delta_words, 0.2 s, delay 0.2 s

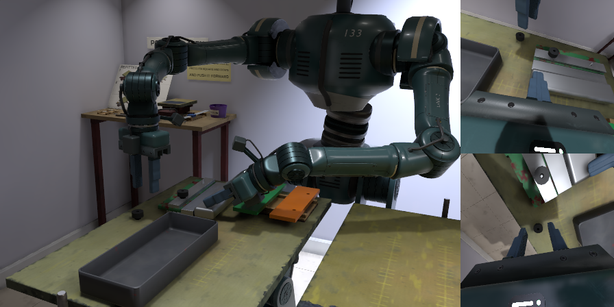R -180 317 903, 0 100 0, 80 0 -61, 42. L -40 352 895, -80 52 30, 36 2 93, 0. Base. Camera 1271, 0 26 96, 100 -1 0

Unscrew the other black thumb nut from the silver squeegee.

R right 27 up 1 away 25 cw 47 L right 4 down 25 tipright 3 B500500500
